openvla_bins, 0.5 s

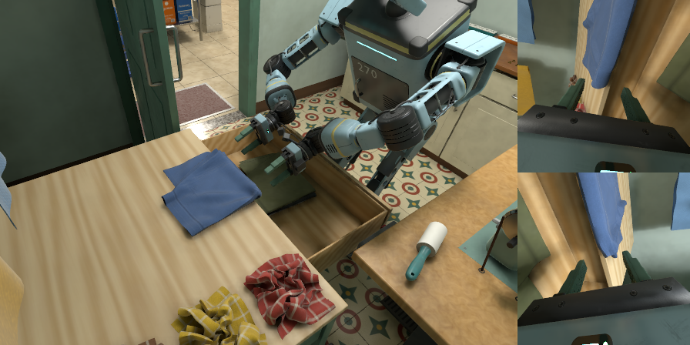R -63 -102 1246, -78 61 -16, -27 -55 -79, 66. L 42 14 1121, -78 60 -16, 26 55 79, 66. Base. Camera 974, 4 -74 -68

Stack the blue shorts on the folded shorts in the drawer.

113 138 124 128 128 128 152 115 137 125 128 128 128 154 128 128 128
